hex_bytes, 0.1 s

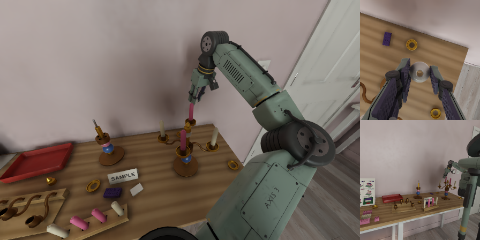R 77 266 535, -15 95 27, 86 -1 51, 32. Base. Camera 561, 0 59 80, 100 0 0

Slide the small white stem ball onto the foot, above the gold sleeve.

83774271E83E7F97B7CF7800800800
